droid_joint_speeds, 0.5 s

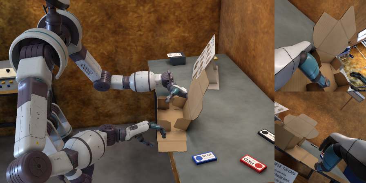R joints 18 62 -56 129 -54 -54 101, 519 -206 69, 69 9 -71, 71 8 70, 55, tips 21 20 153, 30 96 155, 6 96 155. L joints 30 24 -10 80 96 -68 13, 668 135 55, -32 -92 -21, -94 27 21, 117, tips 26 8 152, 30 -129 153, 5 -130 154. Torso joints 539. Base. Camera 487 -1345 946, -4 88 -47, 100 0 -7

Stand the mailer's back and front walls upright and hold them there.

[0.00, 0.00, 0.00, 0.00, 0.00, 0.00, 0.00, 0.53, 0.000, 0.000, 0.000, 0.000, 0.000, 0.000, 0.000, 0.000, 0.000, 0.00, 0.00, 0.00, 0.00, 0.00, 0.00, 0.00, 0.04, 0.000, 0.000, 0.000, 0.000, 0.002, 0.000, 0.000, 0.000, 0.000, 0.000, 0.000, 0.000, 0.000]
